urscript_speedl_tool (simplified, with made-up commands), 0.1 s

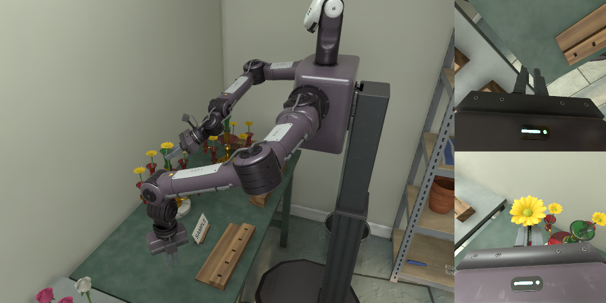R -242 644 1067, -84 50 -22, -26 0 97, 5. L -193 793 693, 0 100 0, 90 0 44, 12. Base. Camera 984, -1 51 86, 100 3 0

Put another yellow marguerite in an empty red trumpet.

right: speedl(in_tool([-0.088, -0.045, 0.053, 0.00, 0.00, 0.00]), a=5)
right: rq_move(239)
left: speedl(in_tool([0.000, 0.000, 0.000, 0.00, 0.00, 0.00]), a=5)
left: rq_move(226)
set_base([0.000, 0.000, 0.00])
